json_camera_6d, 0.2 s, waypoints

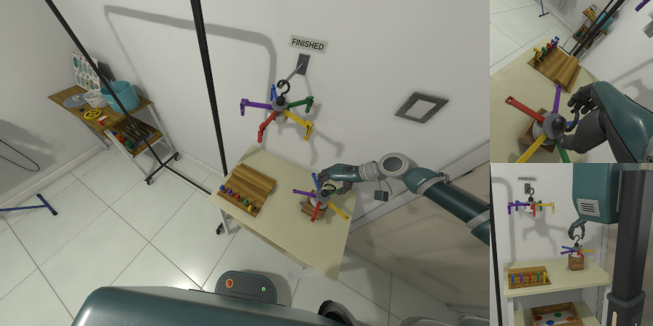R 334 99 639, 0 62 79, -86 -41 32, 51, tips 15 14 125, 21 80 126, 4 80 125, -12 80 122, -28 82 109. Base. Camera 787, 0 -60 -80
{"arm": {"position": [0.334, 0.099, 0.639], "rotation": [-0.519, 0.674, -0.526, -0.855, -0.405, 0.323], "gripper": 0.051, "thumb": [0.015, 0.014, 0.125], "index": [0.021, 0.080, 0.126], "middle": [0.004, 0.080, 0.125], "ring": [-0.012, 0.080, 0.122], "little": [-0.028, 0.082, 0.109]}, "base": [0.000, 0.000, 0.000]}

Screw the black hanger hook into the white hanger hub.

{"arm": {"position": [0.336, 0.100, 0.638], "rotation": [-0.081, 0.787, -0.612, -0.997, -0.062, 0.052], "gripper": 0.049, "thumb": [0.015, 0.016, 0.125], "index": [0.021, 0.078, 0.126], "middle": [0.004, 0.078, 0.125], "ring": [-0.012, 0.078, 0.122], "little": [-0.028, 0.081, 0.109]}, "base": [0.000, 0.000, 0.000]}
